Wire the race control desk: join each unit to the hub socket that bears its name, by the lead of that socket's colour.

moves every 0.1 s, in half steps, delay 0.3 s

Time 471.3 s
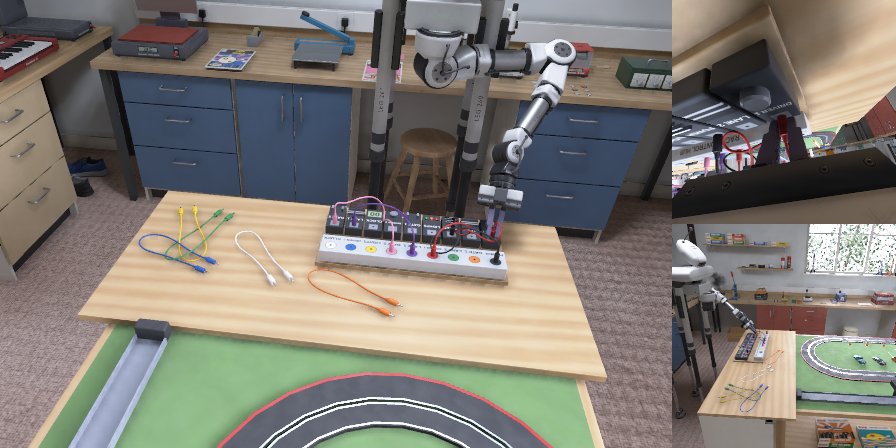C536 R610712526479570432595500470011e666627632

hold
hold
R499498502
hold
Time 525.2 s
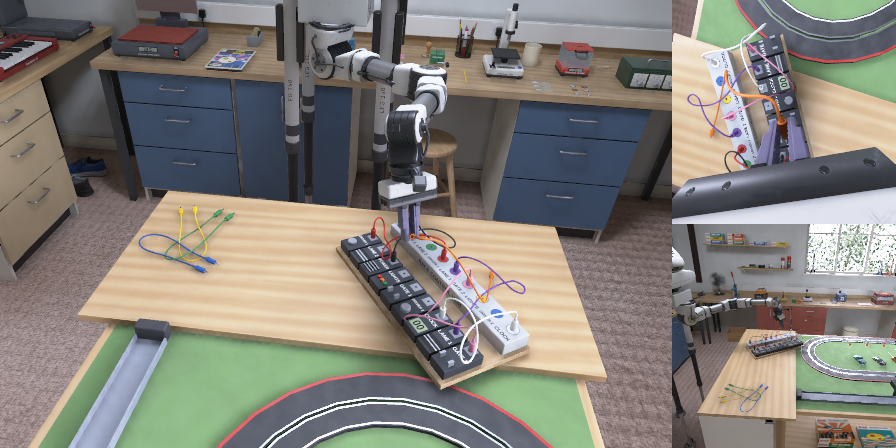C536 R547666467513595471408500460012e565623571

R561428493482500491500
R563428494481500493500
R561428493481500493500
R557434495482500491500
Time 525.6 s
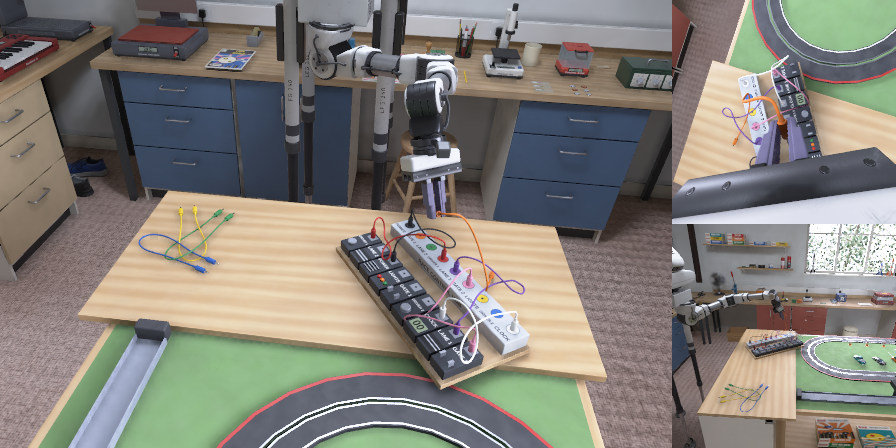C536 R559651465518589459408500461012e569617577

R548440495484500492500
R537456497487500494500
R524472499490500496500
R513486498
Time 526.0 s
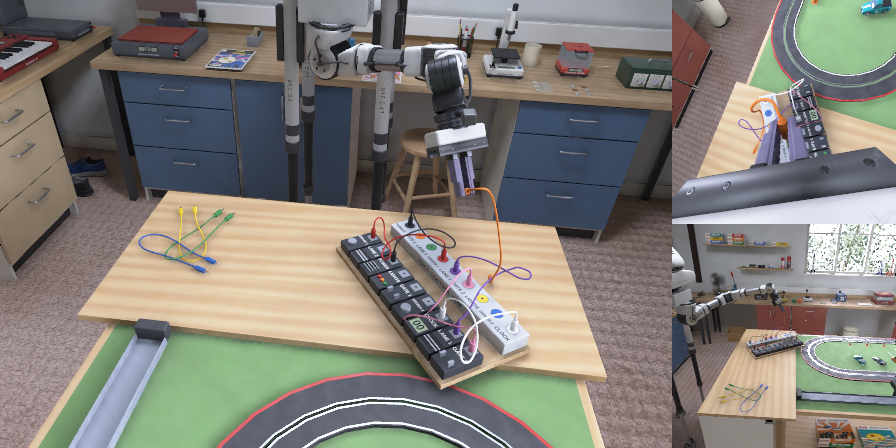C536 R571637464522582448408500461012e572613582

hold
hold
hold
hold
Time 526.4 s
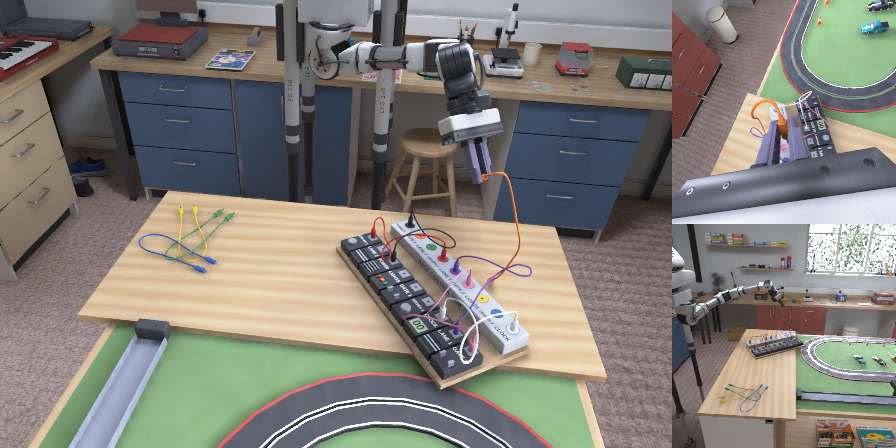C536 R575632464524579443408500461012e573612583

hold
hold
R500488500498500499500
R500474500495500497500
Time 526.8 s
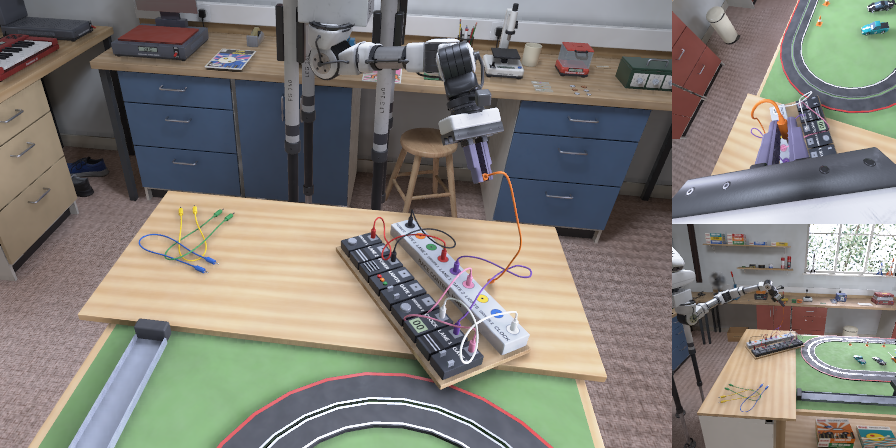C536 R575632464524579443408500461012e573612583

R500452500490500496500
R500440500487500494500
R500432500487500494500
R500430500485498493500
R498430499485498493500
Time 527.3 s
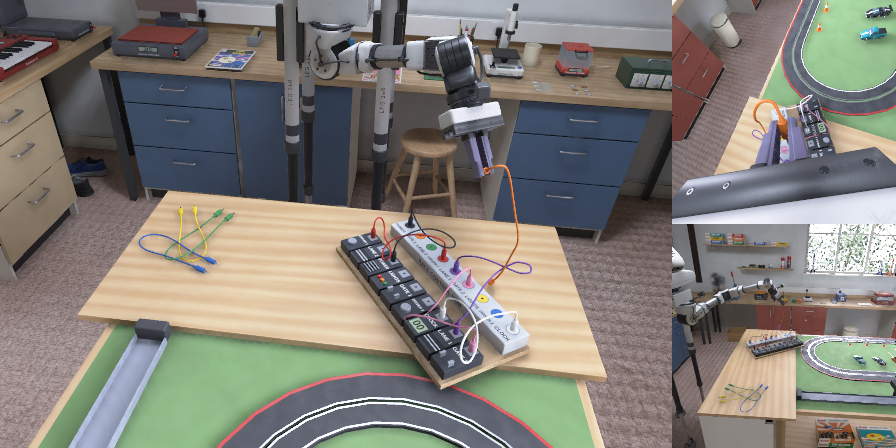C536 R575626464526576440408500461012e573609585

R498432499485500493500e499484506
R498430499487500494500
R499432497487500494500
R497430498485500493500
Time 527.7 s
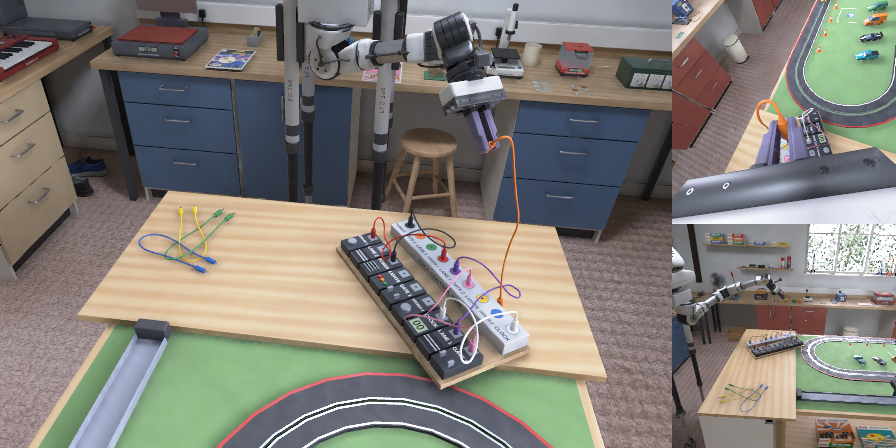C536 R575612464529568433408500460012e572604587

R497430498485500493500
R498436499487500494500
R498444499489500495500
R498458499492500495500
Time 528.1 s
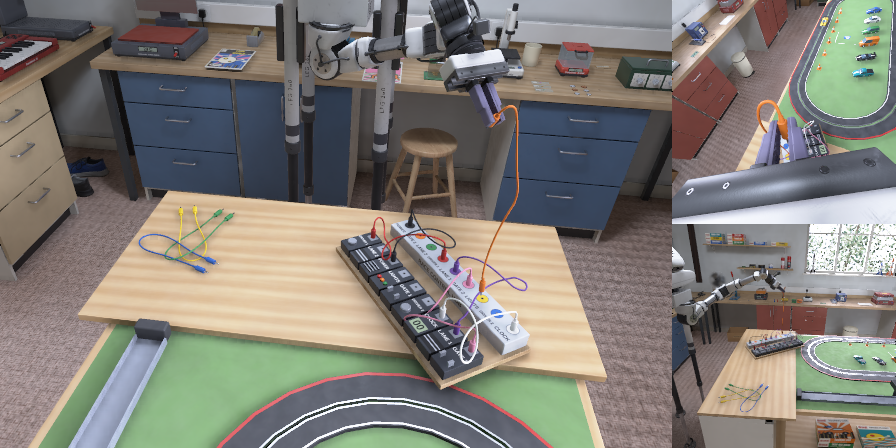C536 R574598463532560427408500460012e571600587

R498472499493500496500
R498486499
hold
hold
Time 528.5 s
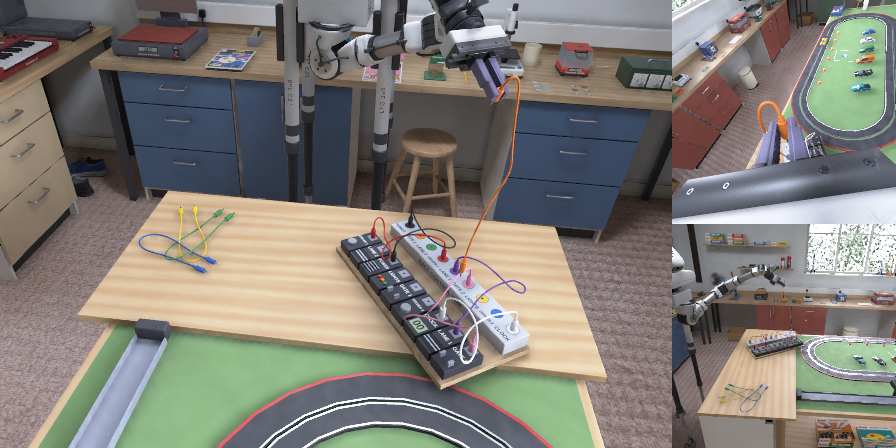C536 R574588463534554423408500460012e570597588

hold
hold
hold
hold
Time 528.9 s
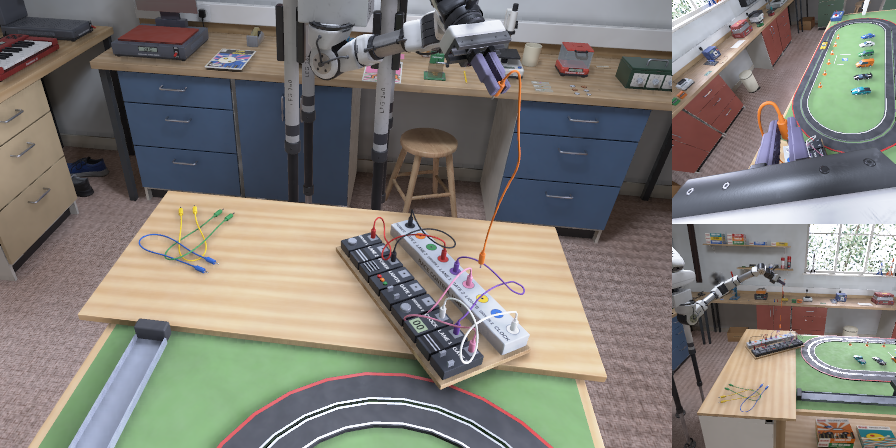C536 R574586463534553422408500460012e570597588

hold
hold
hold
hold
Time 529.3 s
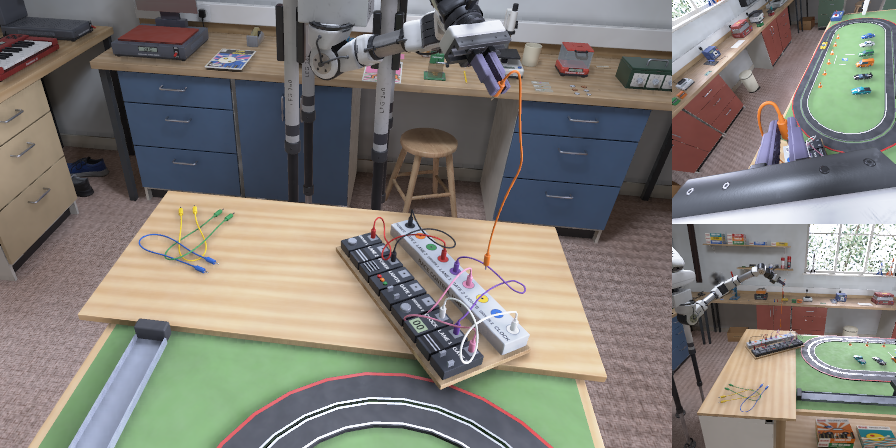C536 R574587463534553422408500460012e570597588

hold
hold
hold
hold
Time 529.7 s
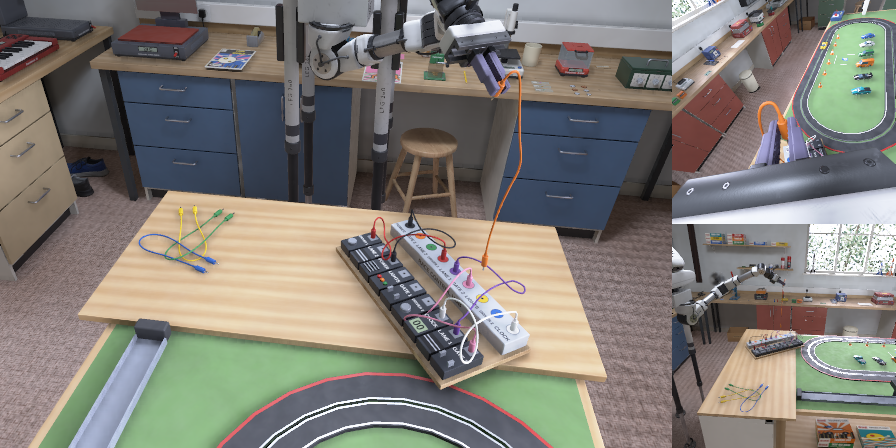C536 R574587463534553422408500460012e570597588

hold
hold
hold
hold
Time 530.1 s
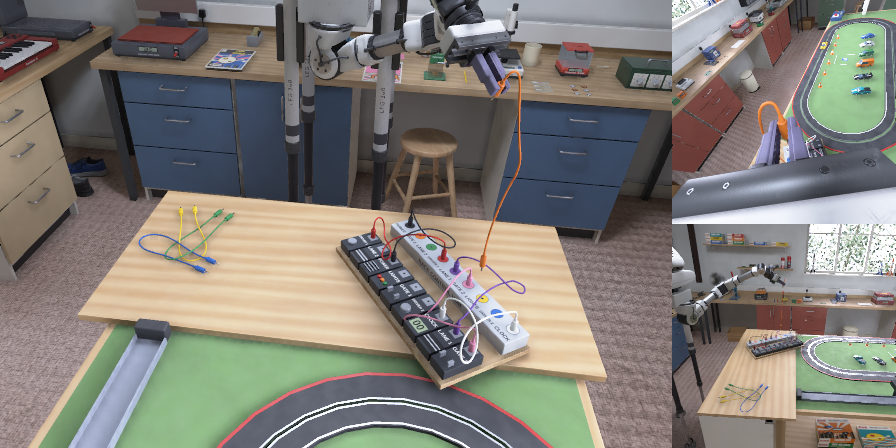C536 R574587463534553422408500460012e570597588

hold
hold
hold
hold
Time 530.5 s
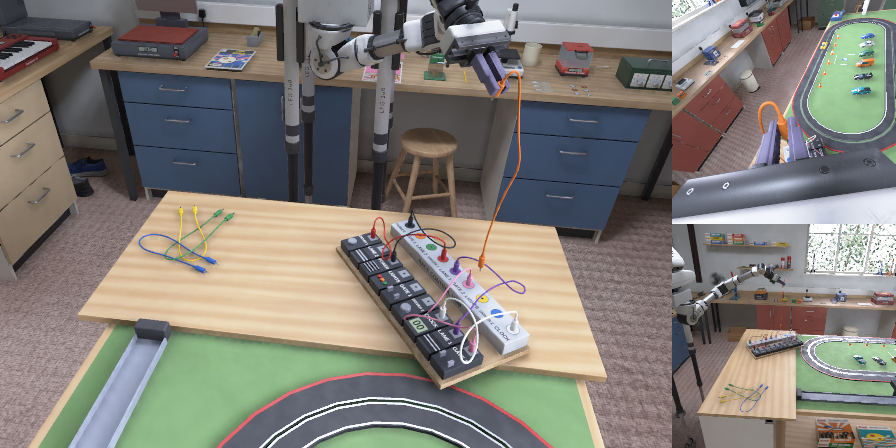C536 R574587463534553422408500460012e570597588

hold
hold
hold
hold
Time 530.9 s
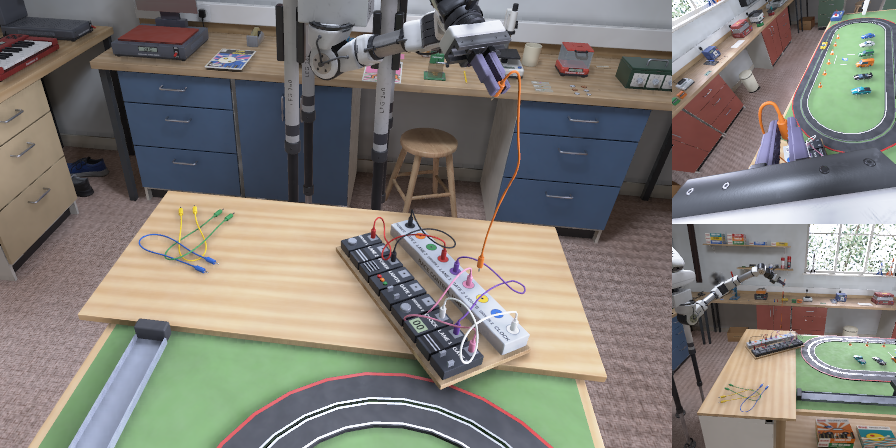C536 R574587463534553422408500460012e570597588

hold
hold
hold
hold
